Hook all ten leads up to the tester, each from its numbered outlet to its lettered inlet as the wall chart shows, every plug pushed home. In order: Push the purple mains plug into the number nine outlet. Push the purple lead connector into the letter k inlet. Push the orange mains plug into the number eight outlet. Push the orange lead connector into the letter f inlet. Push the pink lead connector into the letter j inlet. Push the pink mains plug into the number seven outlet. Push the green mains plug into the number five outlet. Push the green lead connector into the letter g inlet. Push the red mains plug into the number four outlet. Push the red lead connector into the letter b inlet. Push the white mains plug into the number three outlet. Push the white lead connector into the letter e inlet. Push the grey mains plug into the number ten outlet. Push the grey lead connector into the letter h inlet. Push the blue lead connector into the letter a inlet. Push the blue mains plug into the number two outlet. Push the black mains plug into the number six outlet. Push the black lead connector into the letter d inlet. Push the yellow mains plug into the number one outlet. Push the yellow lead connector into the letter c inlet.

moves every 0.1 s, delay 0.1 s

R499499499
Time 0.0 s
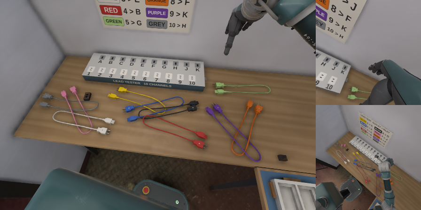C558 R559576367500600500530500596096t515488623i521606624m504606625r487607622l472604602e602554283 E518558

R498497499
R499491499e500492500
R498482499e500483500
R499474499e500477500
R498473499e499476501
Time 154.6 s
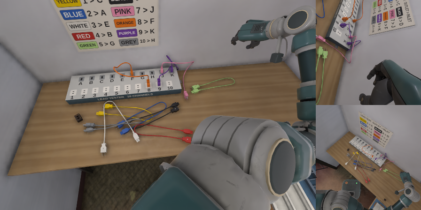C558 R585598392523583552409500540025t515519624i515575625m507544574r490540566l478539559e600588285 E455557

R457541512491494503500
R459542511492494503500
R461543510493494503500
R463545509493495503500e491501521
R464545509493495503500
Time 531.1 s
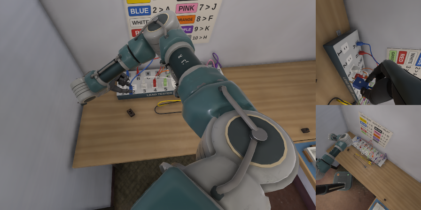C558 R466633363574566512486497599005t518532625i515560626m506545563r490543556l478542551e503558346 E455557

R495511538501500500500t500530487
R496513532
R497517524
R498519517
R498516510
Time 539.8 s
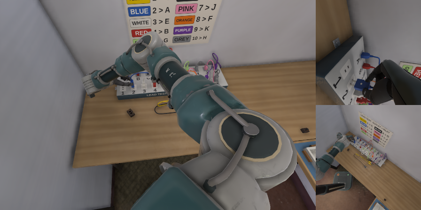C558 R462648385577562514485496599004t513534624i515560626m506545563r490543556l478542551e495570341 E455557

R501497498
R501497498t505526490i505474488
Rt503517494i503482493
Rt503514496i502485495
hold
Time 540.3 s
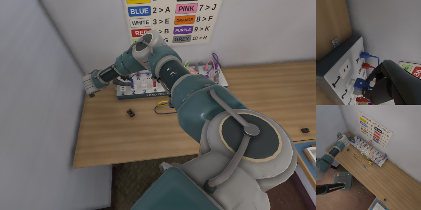C558 R462648384577562514485496599004t515533624i516560626m506545563r490543556l478542551e496569341 E455557

hold
hold
hold
R503498499
R506497499
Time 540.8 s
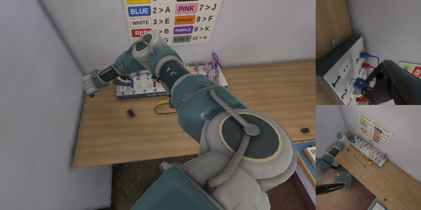C558 R462648384577562514485496599005t515532625i515560626m506545563r490543556l478542551e496569341 E455557

R506498499
R503501499
R500503499
R499503498
R499502498
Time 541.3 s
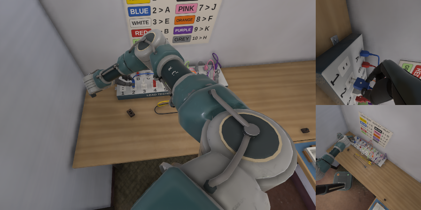C558 R464648384577562514485496599005t516532625i515560626m506545563r490543556l478542551e497569342 E455557

R500502498t501515495
R499501499
R497500500
R496499500
R496499500
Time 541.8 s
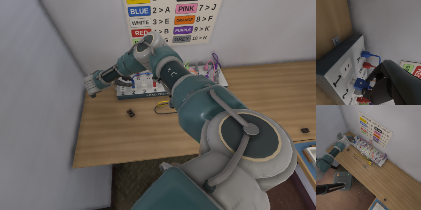C558 R463649384577562514485496599005t515532625i515560626m506545563r490543556l478542551e496570341 E455557

R497501499
R498502499
hold
Rt503517495i503482494
Rt504520494i504479492
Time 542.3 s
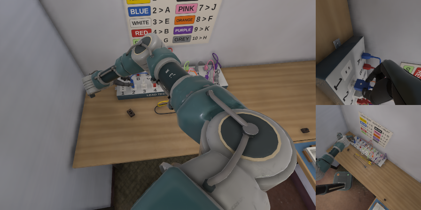C558 R462649385577562514485496599005t513533624i515560626m506545563r490543556l478542551e495570341 E455557

Rt504523492i504476490
R501501498500500501500t505529488i505470486
R501501498499500506500t506538480i505460476
R502503497498499511500t505538479i502459474e515493508
R502503497t507538480
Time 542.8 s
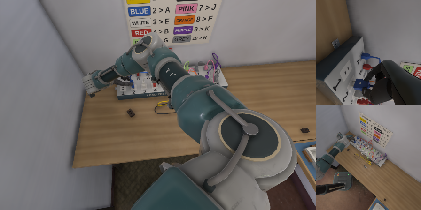C558 R462649385575564514485495599003t514535624i518561626m506545563r490543556l478542551e496570342 E455557

R502504496i508459475
R502506496499500501500
R502509496
R503510496
R503510495
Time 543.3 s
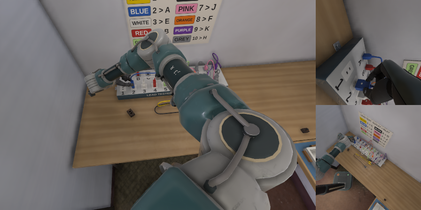C558 R462651385570570514485495599002t512536624i515561626m506545563r490543556l478542551e499569343 E455557

R504513494
R504515494499500500500t508537480i509458476
R505517493
R505517494
R505516492
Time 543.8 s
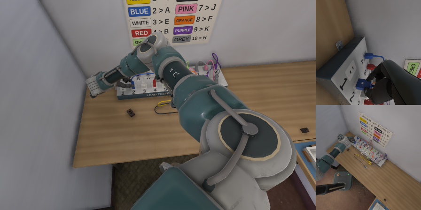C558 R462653385570570515485493599001t511538623i515563626m506545563r490543556l478542551e499571343 E455557

R505516491
R505516490
R505516490
hold
R505515492
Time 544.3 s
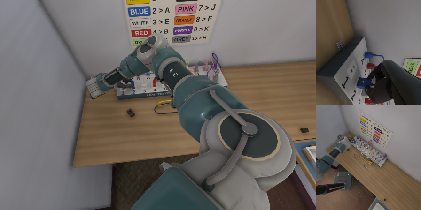C558 R462654384570570517485492599000t511542622i514568626m506545563r490543556l478542551e499571343 E455557

hold
hold
R504509495498500500500t507524488i507461484
R502504498500500500500t502508497i502486497
R501500500t500499500i500501500
R500497502i500503500
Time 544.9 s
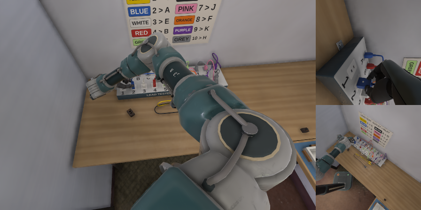C558 R462653384570570518484490598000t511541622i515567626m506545563r490543556l478542551e499571343 E455557

R500497502t501500499i500504500
Rt501500499i500503500
Rt501496500i500505500m500500502r500499501l500499501
Rt503486501i500506500m500499506r500499502l500500503
Rt504483501i500503499m500498507r500498506l500499504
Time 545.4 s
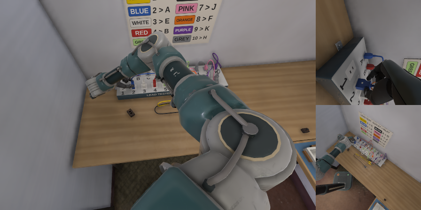C558 R462653384570570517485491598008t511535623i514572626m506545563r490543556l478542551e499570343 E455557

Rt503488501i500499499m500499507r500499504l501498506
Rt502496501m500500506r500497504
R499497498t501497501i501501500r500499505l500499502
R493487495499500500500t500494500i500505500l500500502
R488478491497500500500i500505500e495487502
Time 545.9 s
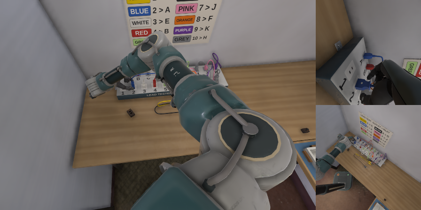C558 R462652384570570517485491598023t515520624i515574625m506543573r490539563l478540558e499570343 E455557

R489477482492500499500t500496500m500500501e498484503
R494481474487500498500r500500501e501486503
R499484467481500497500l501499501
R503488462478500497500
R505490458478500497500
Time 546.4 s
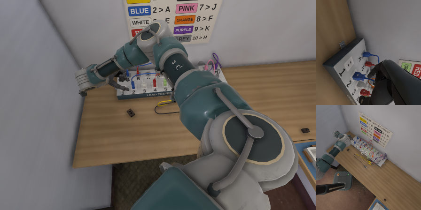C558 R459643374572570504485510598031t515515624i515579625m506543574r490540566l478540559e500563344 E455557

R506490456481500497500
R505491455486500498500
R505492453491500499500e502499501
R506492451495500499500e496492500
R506490449e489480499
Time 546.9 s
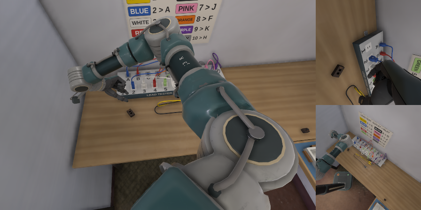C558 R462638351574565485485538591031t515515624i515579625m506543574r490540566l479539560e504561346 E455557

R506489445e484478497
R506488448e483478496
R505492467e487486496
hold
hold
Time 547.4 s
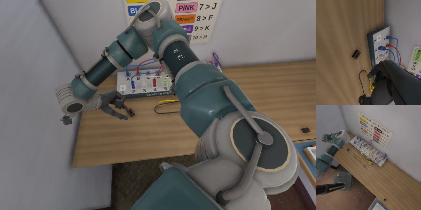C558 R465632327575565484485539591031t515515624i515579625m506543574r490540566l479539560e499551345 E455557

hold
hold
hold
B495499500
B483497500
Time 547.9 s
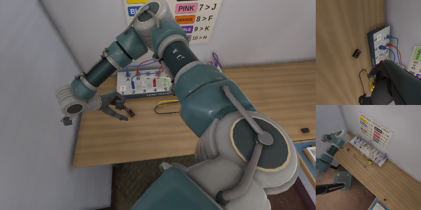C558 R465633327575564484486540591031t515515624i515579625m506543574r490540566l479539560e498551345 E455557

R501499498500500500500 B467494500
B452492501
B445491501
B445491501
B454492500
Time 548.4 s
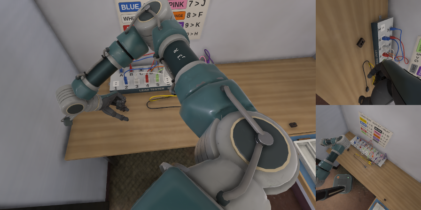C558 R466632326575564483486540591031t515515624i515579625m506543574r490540566l479539560e499551345 E455557

B467494500
B485497500
hold
hold
hold
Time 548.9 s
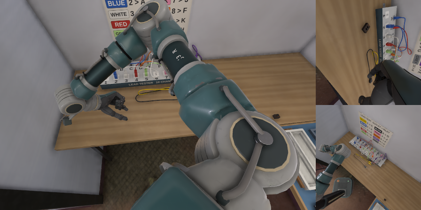C558 R464633328575564484486540591031t515515624i515579625m506543574r490540566l479539560e497551345 E455557

hold
hold
hold
hold
hold
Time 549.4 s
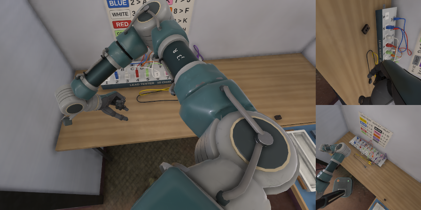C558 R465633327575564484486540591031t515515624i515579625m506543574r490540566l479539560e498551345 E455557

hold
hold
R507501502500490505500
R513502506500480511500
R518503508499476514500
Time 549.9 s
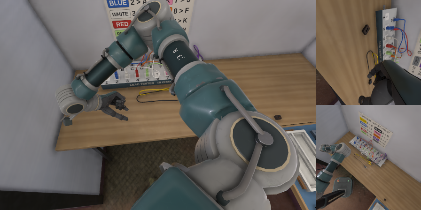C558 R466633328574566487481540590031t515515624i515579625m506543574r490540566l479539560e500551345 E455557

R518503508498476514500
R517503508497476513500
R516504508496475513500
R517504509495475513500e569505499
R517504509494476512500
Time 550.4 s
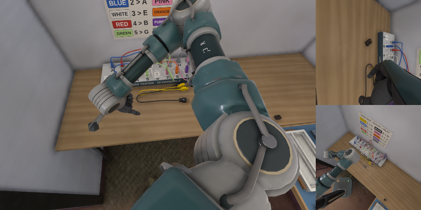C558 R474636334556582512436534569031t515515624i515579625m506543574r490540566l479539560e525547350 E455557

R518504510493476511500
R518504510492476511500
R518505510490476510500
R517505511489476509500
R516505512489476508500
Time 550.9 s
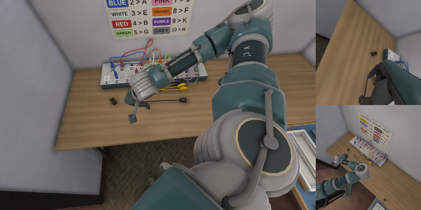C558 R482639340532593519408526530031t515515624i515579625m506543574r490540566l479539560e560549344 E455557

R516505513489477507500
R515506512488478505500
R514505512489478504500
R514506512488477503500
R515507512487476502500
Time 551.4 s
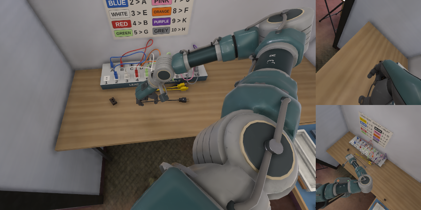C558 R489642347517598508403518486031t515515624i515579625m506543574r490540566l479539560e574550336 E455557

R515507511486476500500
R515507510486476499500
R515507509486475497500
R515508508487475496500
R515509507487475494500
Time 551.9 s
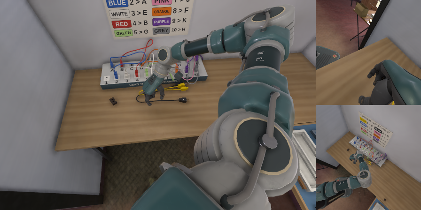C558 R498646353519598490418510444031t515515624i515579625m506543574r490540566l479539560e566551341 E455557

R515509505488476493500e466520513
R515509504489476491500
R517510503490476490500
R515510505492476489500
R515511507493476488500
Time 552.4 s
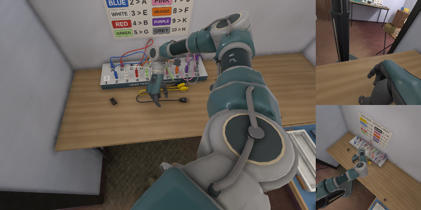C558 R506651356538591482450503414031t515515624i515579625m506543574r490540566l479539560e548559347 E455557

R515511511494475486500
R514512516495475486500
R514513520497476486500
R514513522499476486500e453522495
R511509517500482489500
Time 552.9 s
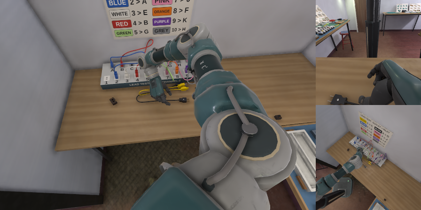C558 R515656364563578494491500400031t515515624i515579625m506543574r490540566l479539560e526568348 E455557

R504503508501490494500
hold
R501499499
Rt500501500i500499500
R507503499500502500500t500506500i500494500
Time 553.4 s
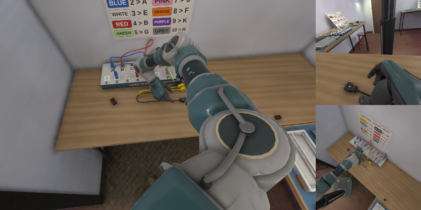C558 R518659369571571506508500400031t515515624i515579625m506543574r490540566l479539560e518572346 E455557

R517510500500504500500t500507500i500492500
R525514501501505500500t501512498i501489498m500500499r500500499l500500499
R526515501501504501500t500501500i500498500m499500500r500501500l500501500
R521514500501503501500t500503500i500497500l500501500
R516513499500502500500l500500501
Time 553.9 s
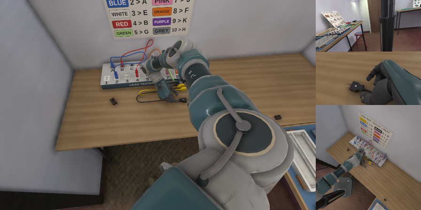C558 R526664370571571502502500400017t515524624i515569624m506543574r490540566l479539559e521576345 E455557

R509509499t501519495i502481495m500500498r500500498l500500498
R504504498t500501500i500499500m501500500r500499500l500499500
Rt501509498i501492498m501500500r500500499l500500499
Rt500493502i499508502m500500502r500500501l500500501
Ri499505501
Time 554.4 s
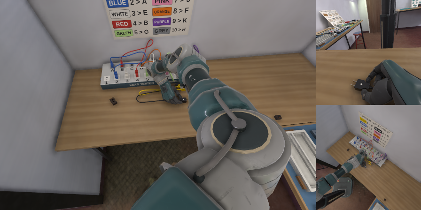C558 R531668370571571501501500400009t515530623i516564624m507543573r490540565l479539559e522581344 E455557

hold
hold
R500498498
Rt499500500
Rt500501500
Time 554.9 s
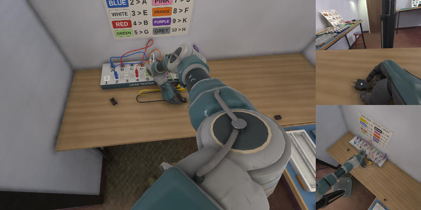C558 R531668370571571501501500400016t515525624i515568625m506543575r490540566l478539560e522580344 E455557

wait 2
R499499498t500504500i500498500
R499500497t500505500i500496500
Rt500505500
Rt500505500i500496500
R500499498t500504500i500496500
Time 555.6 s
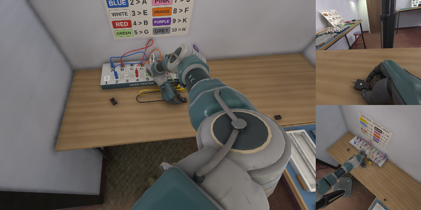C558 R531668370571571501501500400009t515530625i515565625m506543575r490540566l478539560e522580344 E455557

Rt500505500i500496500
Rt499500500i501495500
Rt500508498i501493498m500500499r500500499l501500499
Rt501517494i502484494m500500497r500500497l501500497
Rt503526489i504477490
Rm500500497r500500497
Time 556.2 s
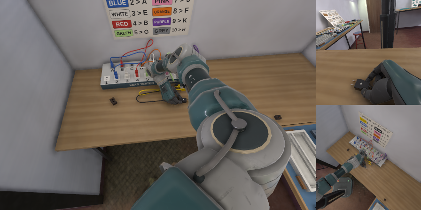C558 R530668370571571501501500400004t515533625i515561625m506543574r490540565l479539559e522580344 E455557

Rt502518493i503484494m500500497r500500497l501500498
Rt501512496i500488496m500500497l501500498
Rm500500497r500500497l500500498
Rt502512497m500500497r500500497l500500498
Rm500500497l500500498
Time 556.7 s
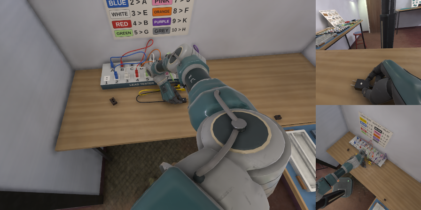C558 R530668370571571501501500400003t515534624i516562625m506543569r490540561l479539555e522581344 E455557

R500496498m500500497r500501497l500501498
R501484495500501501500
R502471489500503503500t502513496m500500497l500501498
R506466477501507507500t502514495i502487495m500501498r499501499
R508468465501512510500m500501498l500501499
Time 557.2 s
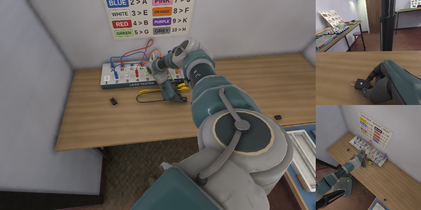C558 R531663368569572500499500400003t515534624i516562625m506544565r491541557l479540552e528574346 E455557

R509471461502516514500t502517494i502484494m500501499r499502499
R508473466503518516500t503519493i503481493
R506474481505519517500t503522492i504478492
R505475497506520517500t503524490i504476490
R503477511506521518500t503527489i504474489
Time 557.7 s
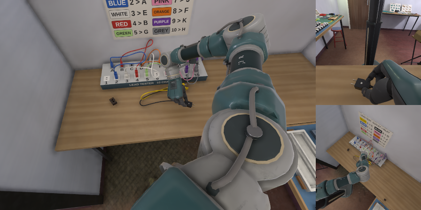C558 R534649353548587488473502404003t516535624i516561625m506545563r490543556l478541551e561557343 E455557

R503479520508521517500t503520493i499480492
R503480520509521516500t506511497i493488496r500501499
R503479516511521516500t508511497i498488496
R504476508512521515500i499488496
R504471501512522513500t504513496i501488496
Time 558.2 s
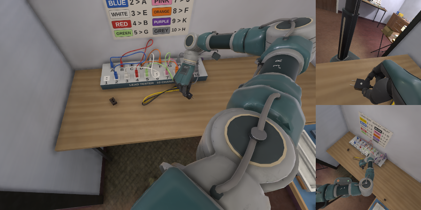C558 R534639361515598490439501421004t516534624i516562625m506545563r490543556l478541551e581553331 E455557

R501464497512522511500
R499456496511523509500t501513496
R497448497511524507500e529502455
R496442498510525505500e524502458
R494438498509525504500t500515495i502485495e519502462
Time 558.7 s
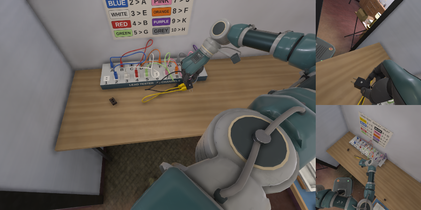C558 R533619363496599510412501452004t518534624i515562625m506545563r490543556l478541551e600551309 E455557

R493437499509525503500t500518493i503483493
R492436500509525502500t501521492i504480492
R492436499509525501500t501523491i504477491
R492436499509526500500t502526489i504475489e502493491
R491436500510526500500t502527488i504474488e499493500
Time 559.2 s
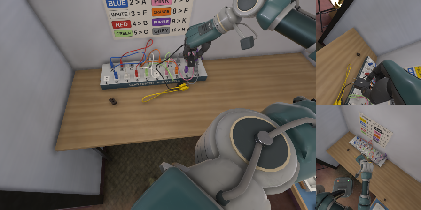C558 R530586364500596528400501495003t517535624i516561625m506545563r490543556l478541551e607550294 E455557

R490435501509526499500e496493512
R490435501509525498500t503526489i503473488
R490435501509526497500
R490439501509525496500
R492452501507519497500
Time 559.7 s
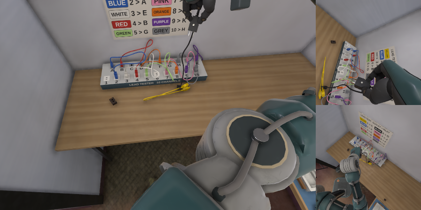C558 R527552365518590540408501540003t517535624i515561625m506545563r490543556l478541551e603545303 E455557

R494468501504512498500
R497477500502509498500
R497479499502508498500
R497479499503508498500
R496480499503508498500e469505530
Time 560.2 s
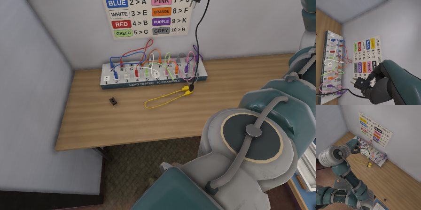C558 R525534366531586541421500561003t517535624i515561625m506545563r490543556l478541551e589545323 E455557

R497485499502506498500e478501519
Re492499506
hold
hold
hold
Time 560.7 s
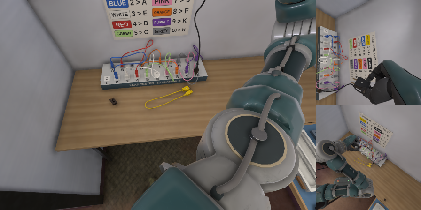C558 R524529366536584541426500567003t517535624i515561625m506545563r490543556l478541551e580546332 E455557

Rt501526489
R498499498
R498500498
hold
hold
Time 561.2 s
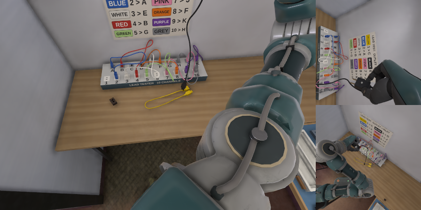C558 R524529366536584541426500567003t516535624i515561625m506545563r490543556l478541551e579547332 E455557

hold
hold
hold
hold
hold
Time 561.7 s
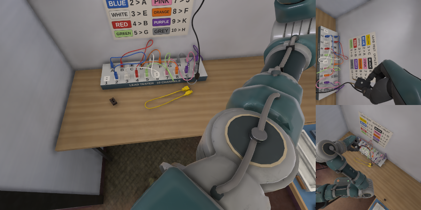C558 R524529366536584541426500567003t516535624i515561625m506545563r490543556l478541551e579547332 E455557

hold
hold
hold
hold
hold
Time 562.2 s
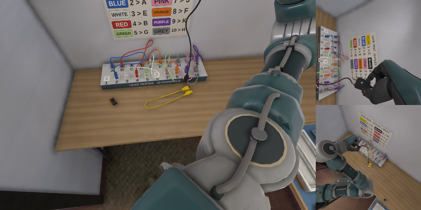C558 R524529366536584541426500567003t516535624i515561625m506545563r490543556l478541551e579547332 E455557

hold
hold
hold
hold
hold
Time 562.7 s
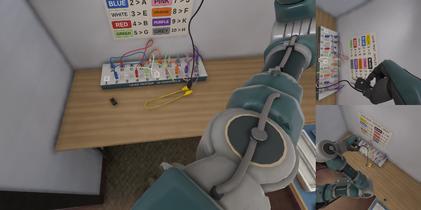C558 R524529366536584541426500567003t516535624i515561625m506545563r490543556l478541551e579547332 E455557

hold
hold
hold
hold
hold
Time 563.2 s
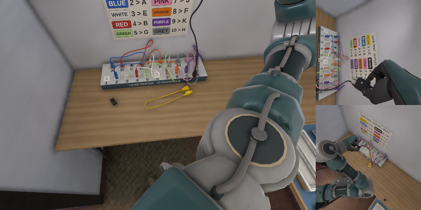C558 R524529366536584541426500567003t516535624i515561625m506545563r490543556l478541551e579547332 E455557

hold
hold
hold
hold
hold
